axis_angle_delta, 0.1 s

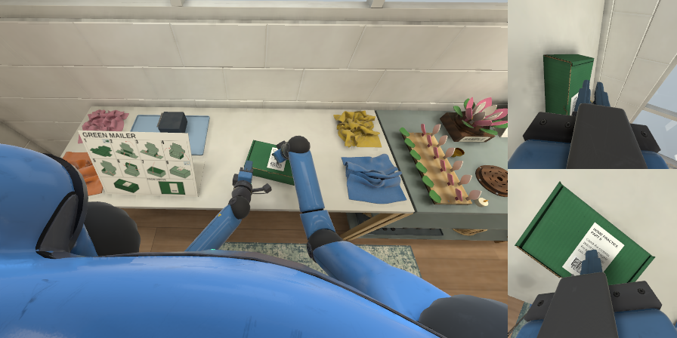R 600 22 102, 37 26 -89, 70 -71 9, 0. L 501 134 138, 94 9 -34, 34 -1 94, 12. Base. Head 13 60. Camera 97 16 836, 49 12 -87, 23 -97 0

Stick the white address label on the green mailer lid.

right position: -2.1 0.0 -0.6; rotation: -0.27 0.96 -0.12 0.1
left position: -0.1 0.0 0.1; rotation: 0.89 -0.03 0.45 0.1
base: 0.0 0.0 0.0
head: -0.1 0.0
